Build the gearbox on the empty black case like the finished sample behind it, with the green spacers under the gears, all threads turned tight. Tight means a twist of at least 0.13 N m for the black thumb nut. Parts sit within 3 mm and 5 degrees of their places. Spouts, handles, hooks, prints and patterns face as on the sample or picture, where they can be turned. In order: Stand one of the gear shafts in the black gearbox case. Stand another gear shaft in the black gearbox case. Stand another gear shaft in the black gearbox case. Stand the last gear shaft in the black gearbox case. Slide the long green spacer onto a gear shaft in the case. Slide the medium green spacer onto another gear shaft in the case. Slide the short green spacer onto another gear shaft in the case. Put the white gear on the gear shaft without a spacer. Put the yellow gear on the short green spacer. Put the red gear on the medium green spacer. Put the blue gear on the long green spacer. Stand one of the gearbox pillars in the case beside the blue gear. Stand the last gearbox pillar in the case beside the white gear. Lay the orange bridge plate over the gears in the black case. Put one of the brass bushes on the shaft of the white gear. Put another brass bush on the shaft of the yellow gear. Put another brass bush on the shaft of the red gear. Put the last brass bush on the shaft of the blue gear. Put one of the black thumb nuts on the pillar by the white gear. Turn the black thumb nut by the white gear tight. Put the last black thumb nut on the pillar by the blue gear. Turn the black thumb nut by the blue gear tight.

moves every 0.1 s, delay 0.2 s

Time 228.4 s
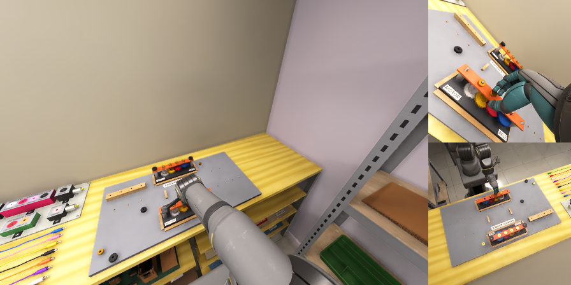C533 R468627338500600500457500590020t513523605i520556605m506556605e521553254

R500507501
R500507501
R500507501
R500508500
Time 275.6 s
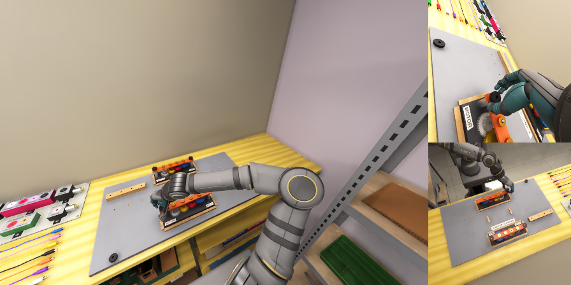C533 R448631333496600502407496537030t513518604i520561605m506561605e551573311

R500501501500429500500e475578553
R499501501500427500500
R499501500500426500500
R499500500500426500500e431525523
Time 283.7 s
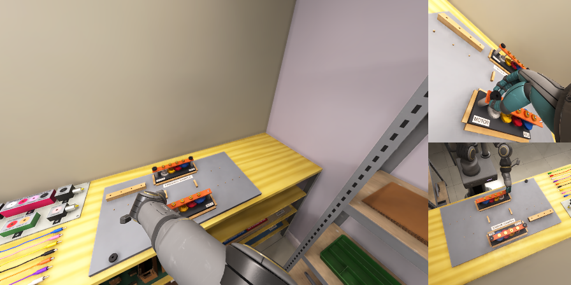C533 R448631333500600504496496600018t512524604i520555605m505555605e505555257

R500501501500556500500
R500501501499557500500e442534503
R500501501499557500500
R500500502499556500500
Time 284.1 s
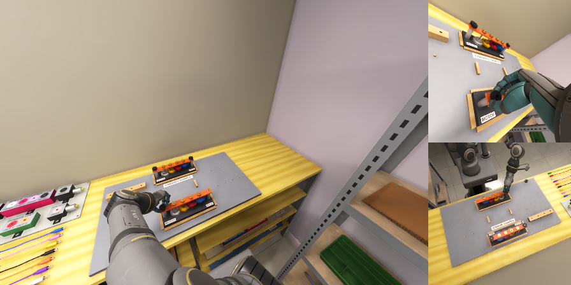C533 R448631334502600504563496577018t512524604i520554605m505555605e487564254

R500500502499556500500
R500499502500556500500e464531537
R500499502500557500500
R500499502500556500500
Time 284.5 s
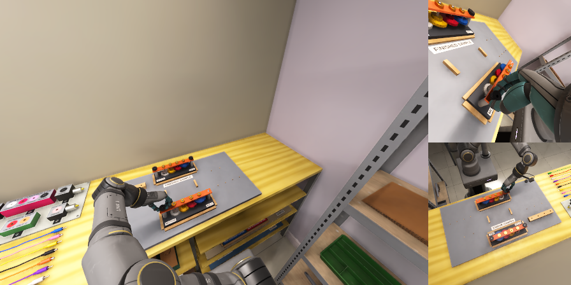C533 R448631334504600501598496521018t512525604i520554605m505555605e471576263

R501499502499554500500e490516546
R501499502499545500500e505497547
R501499502499535500500e518483544
R501498501500520501500
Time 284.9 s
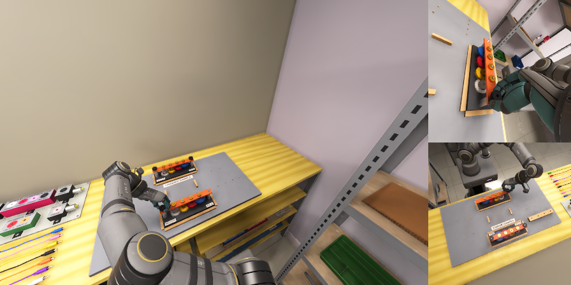C533 R448632334505600498594495466018t512525604i520555605m505555605e467582278

hold
hold
hold
hold
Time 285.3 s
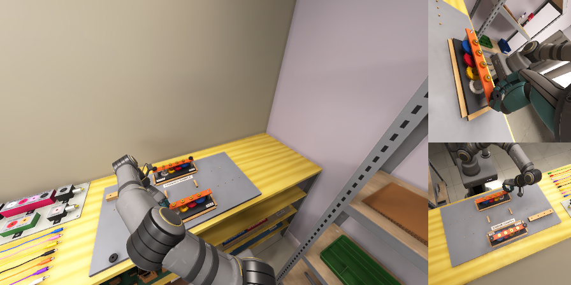C533 R448632334504600498587495450018t512525604i520555605m505555605e471578285

hold
Rt502507498i500496499m500496498
Rt501502500i500499500m500498500e503498503
R500498501500501500500t500499500i500501500m500501500
Rt500499500i500501500m500501500
Rt500498500i500502500m500502500
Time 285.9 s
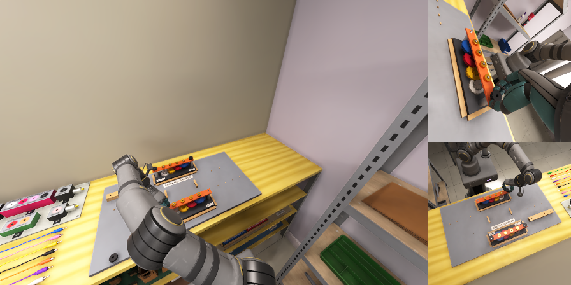C533 R448631334504600498587496450020t512524604i520556605m505557606e471577286

Rt500497500i500502500m500502500
Rt500496500i499503500m500503500
Rt500497500
Rt500498500
Rt500498500i500501500
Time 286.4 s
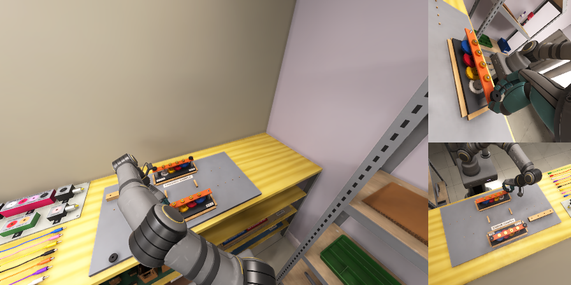C533 R447631334504600498586496450027t512520604i519559605m505560606e471577286

R501500500500498500500
R501500500500491500500t501499500e497501491
R501499500500481500500e494502482
R501498500500467500500
R501498500500454500500t500499500
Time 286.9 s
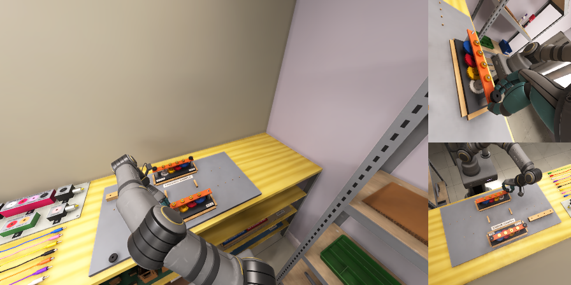C533 R448631334504600498592496462029t513519604i519560605m505560606e471578283

R501498500500443500500
R501498500500435500500
R501498500500430500500e543461464
R501499500500428500500
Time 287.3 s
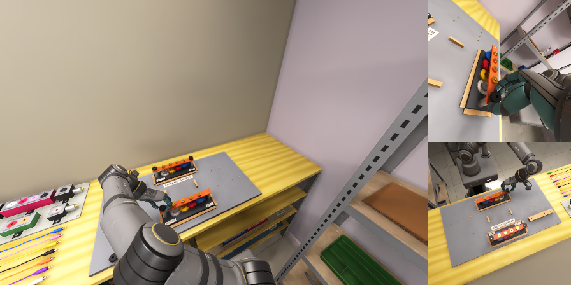C533 R448631334504600500598496518030t513518604i519560605m505560606e475572271

R501500500501428500500e568456491
R500500500501428500500
R500500500500428500500
R500502499499428500500e592478554
